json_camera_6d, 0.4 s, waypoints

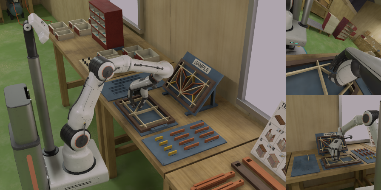R -32 57 2241, -6 84 54, -94 -23 25, 13, tips 21 50 177, 34 84 178, 9 84 178, -15 61 84, -31 58 75. Base. Camera 1233, -2 -86 -51
{"arm": {"position": [-0.032, 0.057, 2.241], "rotation": [-0.339, 0.486, -0.806, -0.939, -0.233, 0.254], "gripper": 0.013, "thumb": [0.021, 0.050, 0.177], "index": [0.034, 0.084, 0.178], "middle": [0.009, 0.084, 0.178], "ring": [-0.015, 0.061, 0.084], "little": [-0.031, 0.058, 0.075]}, "base": [0.000, 0.000, 0.000]}

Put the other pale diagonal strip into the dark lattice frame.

{"arm": {"position": [-0.025, 0.002, 2.277], "rotation": [-0.472, 0.458, -0.753, -0.880, -0.302, 0.368], "gripper": 0.012, "thumb": [0.021, 0.049, 0.177], "index": [0.034, 0.084, 0.178], "middle": [0.009, 0.083, 0.178], "ring": [-0.014, 0.057, 0.093], "little": [-0.030, 0.056, 0.084]}, "base": [0.000, 0.000, 0.000]}
